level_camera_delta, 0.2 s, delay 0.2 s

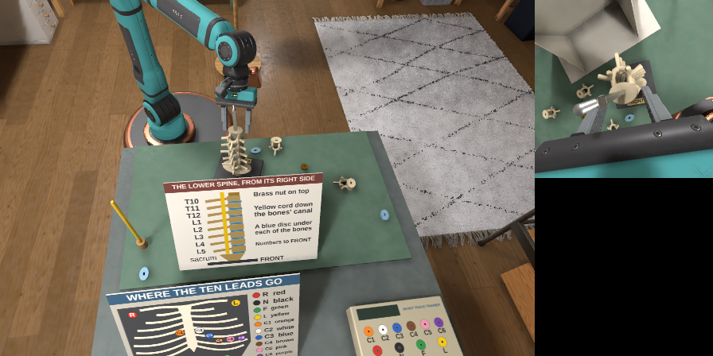R -64 737 644, -1 91 -41, -98 7 19, 57. Base. Camera 989, 3 84 53, 100 -4 0

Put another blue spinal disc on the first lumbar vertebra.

R506472550500500499500 B500500500
